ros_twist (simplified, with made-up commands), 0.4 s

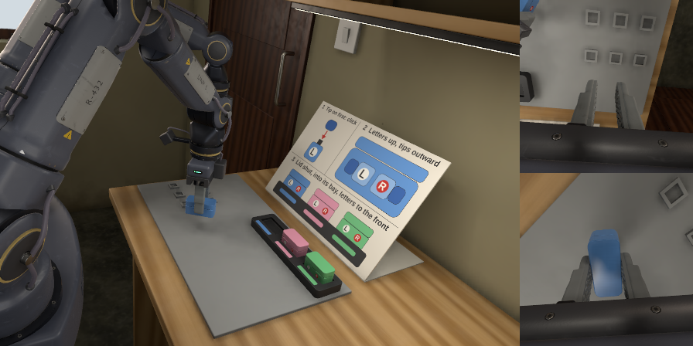R 438 29 74, 0 0 -100, 59 81 0, 30. L 507 165 170, 0 0 -100, 0 100 0, 20. Base. Camera 131 -673 531, 49 76 -43, 87 -48 13

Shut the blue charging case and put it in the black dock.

right_twist: {linear: {x: 0.148, y: -0.053, z: 0.004}, angular: {x: 0.00, y: 0.01, z: 2.05}}
right_gripper: {position: 0.022}
left_twist: {linear: {x: 0.000, y: -0.001, z: 0.000}, angular: {x: 0.00, y: 0.00, z: 0.00}}
left_gripper: {position: 0.020}
cmd_vel: {linear: {x: 0.000, y: 0.000}, angular: {z: 0.000}}
